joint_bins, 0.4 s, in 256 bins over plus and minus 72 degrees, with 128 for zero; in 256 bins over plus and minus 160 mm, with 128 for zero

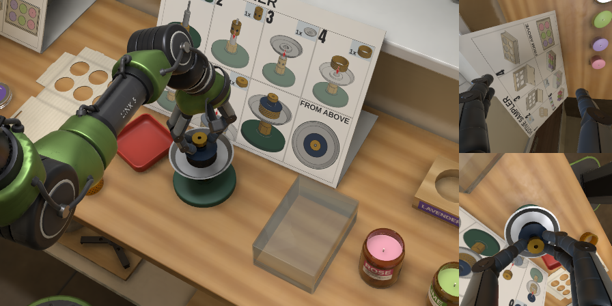R joints -27 4 78 -26 -59 -126, 473 -50 130, -12 4 -99, -95 29 12, 23, tips 0 -22 144, 12 19 146, -12 17 146. L joints 41 1 105 -28 -108 -46, 383 547 280, 34 29 -89, -94 11 -33, 126, tips 0 75 145, 12 -74 147, -12 -74 147. Torso joints 819. Base. Camera 39 -726 1154, 35 48 -80, 77 -64 -4

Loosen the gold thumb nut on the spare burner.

127 139 114 128 80 208 72 128 124 129 128 130 128 128 136 128 128 128 128 128 128 128 255 128 128 128 128 128 128 128 128 128 128 128 128 128
